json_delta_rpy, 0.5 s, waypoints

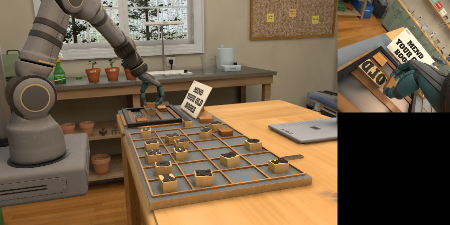R 403 294 71, -13 0 -99, 99 0 -13, 29, tips 13 18 104, 18 60 105, 4 60 105. Base. Camera 224 -803 297, 21 95 -23, 97 -23 -4

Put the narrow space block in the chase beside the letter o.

{"arm": {"position": {"x": 1.9, "y": -2.8, "z": -6.6}, "rotation": {"roll": 0.0, "pitch": 0.0, "yaw": 0.1}, "grip": 0.18, "thumb": {"thumb_x": 0.9, "thumb_y": 13.9, "thumb_z": -3.0}, "index": {"index_x": -0.3, "index_y": -8.5, "index_z": -1.8}, "middle": {"middle_x": 0.1, "middle_y": -4.8, "middle_z": -1.5}}, "base": {"forward": 0.0, "left": -0.4, "turn_left": 0.0}}
